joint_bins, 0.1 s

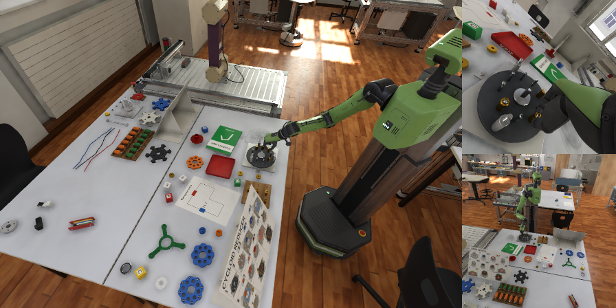R joints -1 30 105 -81 45, 453 -390 774, -7 -8 -99, 76 -65 0, 3, tips 15 34 124, 16 59 125, 7 45 63, -10 43 55. Torso joints 686. Base. Camera 1090 397 1789, -29 -61 -74, -92 40 3

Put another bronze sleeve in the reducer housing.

128 128 128 128 128 0 127 118 131 127 135 130 128 128 128 128 128 128 128 128 128 128
